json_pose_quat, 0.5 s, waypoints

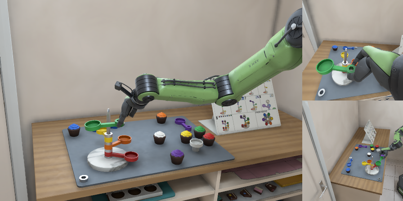R 456 -561 227, 37 -20 -91, -38 -92 5, 15, tips 15 25 124, 15 65 125, 6 45 64, -10 42 56. Base. Camera 723 414 671, -34 -88 -34, -94 35 5
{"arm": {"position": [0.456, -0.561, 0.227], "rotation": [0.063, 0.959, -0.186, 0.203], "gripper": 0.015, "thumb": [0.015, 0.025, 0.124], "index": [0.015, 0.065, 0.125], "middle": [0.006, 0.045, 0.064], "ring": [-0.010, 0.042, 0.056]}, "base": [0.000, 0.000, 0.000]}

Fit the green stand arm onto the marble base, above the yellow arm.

{"arm": {"position": [0.473, -0.651, 0.271], "rotation": [0.072, 0.930, -0.297, 0.203], "gripper": 0.000, "thumb": [0.017, 0.045, 0.118], "index": [0.018, 0.044, 0.118]}}
